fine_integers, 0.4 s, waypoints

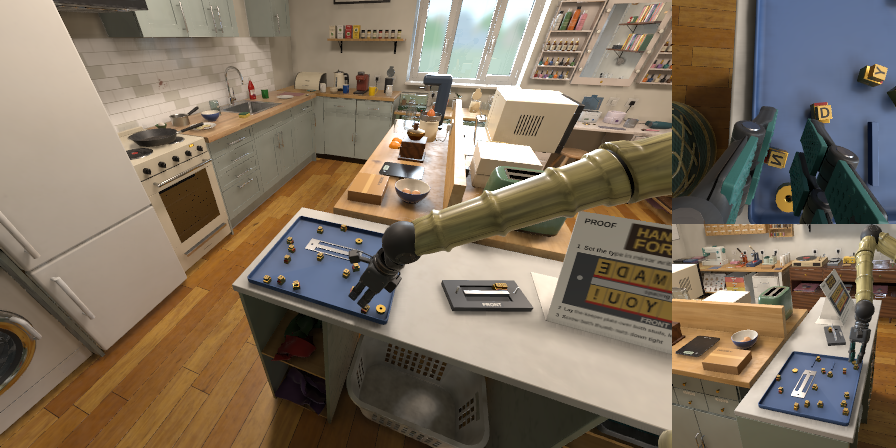R 590 -73 950, 20 29 -94, 82 -57 0, 24. Base. Camera 138 -1 1506, 81 0 -59, -1 -100 0
58985,-7292,94989,-26024,-13553,-4746,2362,0,0,0

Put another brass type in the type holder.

59007,-7284,92848,-26021,-13564,-4765,2362,13,2,1
